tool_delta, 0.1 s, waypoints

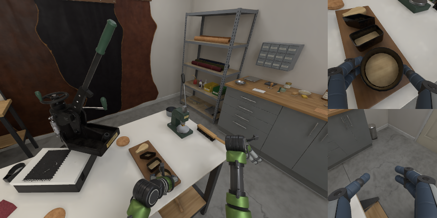R 477 593 507, 74 67 -1, -1 0 -100, 55, tips 0 -36 145, 12 36 147, -12 36 146. L -3 679 433, -5 72 69, 100 0 6, 82, tips 0 50 145, 12 -49 147, -12 -50 147. Base. Camera 1626, 0 52 85, 100 0 0

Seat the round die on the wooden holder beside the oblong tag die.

R500500500500500500499t500500500i500499499m500500500 L514489459500500500507t500504500i500496500m500496500 B499500500
